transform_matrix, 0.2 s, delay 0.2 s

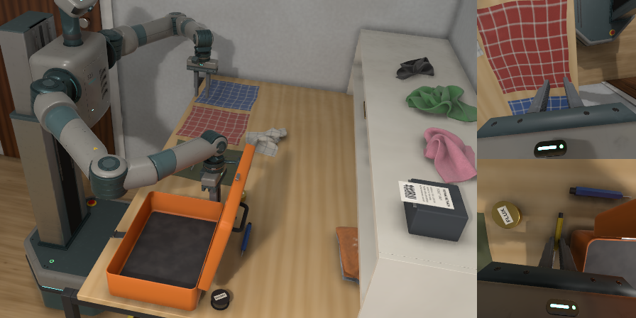R 653 -299 16, 8 -9 -99, -9 -99 8, 14. L 438 364 97, 0 0 -100, -100 0 0, 36. Base. Camera 875 -1472 1068, -11 81 -57, 98 18 6
right matrix: 0.993 -0.087 0.085 0.653 -0.079 -0.993 -0.086 -0.299 0.092 0.079 -0.993 0.016; gripper: 0.014
left matrix: 0.000 -1.000 -0.002 0.438 -1.000 0.000 -0.005 0.364 0.005 0.002 -1.000 0.097; gripper: 0.036
base: 0.000 0.000 0.000

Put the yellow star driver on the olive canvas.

right matrix: 0.992 -0.096 0.085 0.646 -0.088 -0.992 -0.088 -0.288 0.093 0.080 -0.993 0.050; gripper: 0.000
